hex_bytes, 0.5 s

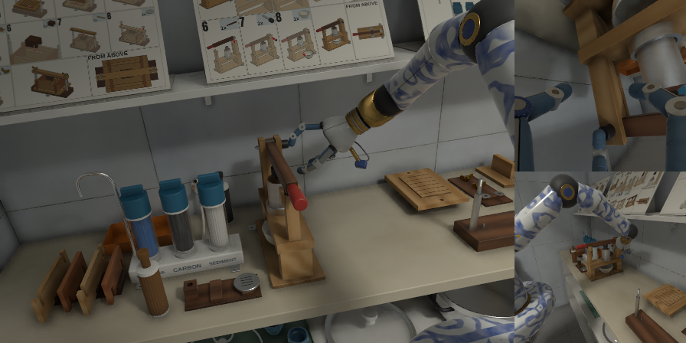R 75 382 865, -78 58 24, -60 -57 -56, 75, tips 0 -46 147, 40 23 147, -39 21 146. Camera 585, -5 43 90, 99 11 0

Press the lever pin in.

8027DD7D57FF8017FF75A8008008008008008007F8820803
